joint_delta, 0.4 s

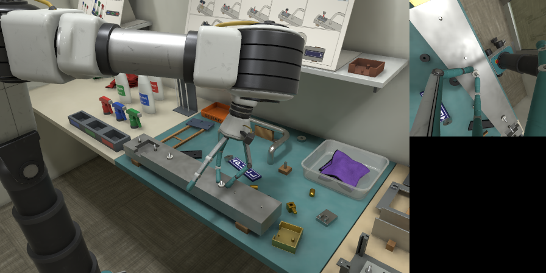R joints 81 62 -108 113 94 -76 -70, 384 -300 81, -34 9 -93, -44 87 24, 104, tips 0 -18 199, 120 69 177, -17 9 201. Torso joints 452. Base. Camera -151 -769 672, 61 59 -52, 66 -75 -8

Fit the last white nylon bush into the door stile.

R508506505508505489503502t500498502i499500499m502505501 B500500500
